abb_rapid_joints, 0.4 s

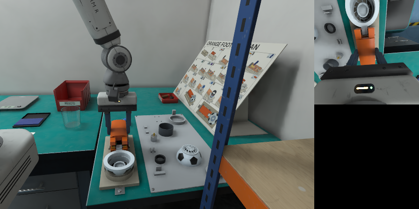R joints 73 21 135 0 24 -73, 167 -351 78, 0 0 -100, 0 100 0, 48. Torso joints 496. Base. Camera -334 -360 359, 91 -20 -36, -20 -98 5
MoveAbsJ [73.0,20.8,134.5,-0.1,24.4,-73.0], vmax, fine, tool0;
g_MoveTo 48.0;
Set_torso [495.5];
Set_base [0.0,0.0,0.0];

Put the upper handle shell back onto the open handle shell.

MoveAbsJ [73.0,22.1,134.7,-0.1,23.0,-73.0], vmax, fine, tool0;
g_MoveTo 38.4;
Set_base [0.1,0.0,0.0];
